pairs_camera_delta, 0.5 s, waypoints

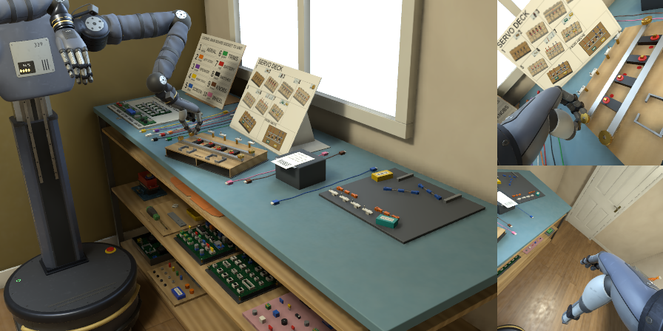R -486 -264 1618, 5 92 40, 52 31 -79, 96, tips 15 -12 123, 21 106 124, 4 106 125, -13 107 122, -28 104 102. L -210 -126 2035, 5 91 40, -93 19 -32, 0, tips 3 -43 120, 23 -60 125, 6 -55 123, -10 -43 56, -22 -42 51. Base. Camera 1544, -5 -92 -40

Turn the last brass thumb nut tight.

R: position x=+0 y=+1 z=-1 rotation rx=+0.1 ry=+0.0 rz=+0.0 thumb thumb_x=+0 thumb_y=+0 thumb_z=+0 | L: position x=+0 y=+1 z=-4 rotation rx=-0.5 ry=+0.0 rz=+0.0 grip=+1 thumb thumb_x=+9 thumb_y=+8 thumb_z=+3 index index_x=+0 index_y=-3 index_z=+0 middle middle_x=-1 middle_y=-8 middle_z=+0 ring ring_x=+0 ring_y=+2 ring_z=+6 little little_x=+0 little_y=+1 little_z=+3 | base forward=+0 left=+0 turn_left=+0.0
